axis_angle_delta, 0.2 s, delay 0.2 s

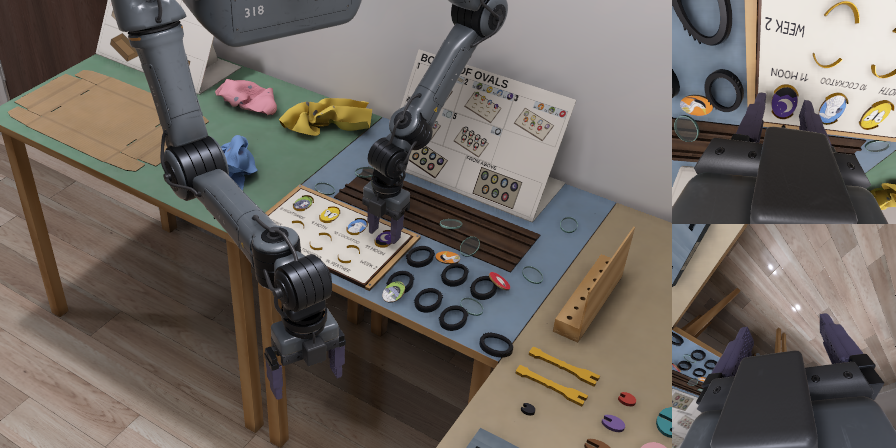R 536 -183 247, 0 0 -100, 0 -100 0, 94. L 52 221 45, -3 1 -100, -87 -49 2, 49. Base. Camera 1437 -554 1361, -70 33 -63, 43 90 0

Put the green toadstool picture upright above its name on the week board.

right position: 0.0 0.0 0.0
left position: 9.2 -3.7 2.6; rotation: 0.61 0.63 -0.49 12.6
